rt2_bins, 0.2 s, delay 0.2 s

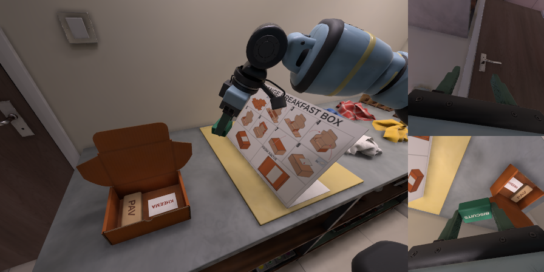R 543 -205 1073, 25 23 -94, -69 72 -1, 59. L 601 404 1245, 65 0 -76, 0 100 0, 64. Base. Head -19 35. Camera 207 -29 1300, 77 -27 -58, -33 -94 0

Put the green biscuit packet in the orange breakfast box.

0 126 165 104 129 127 93 123 128 128 128 128 128 128 107 128 128 128 128 128
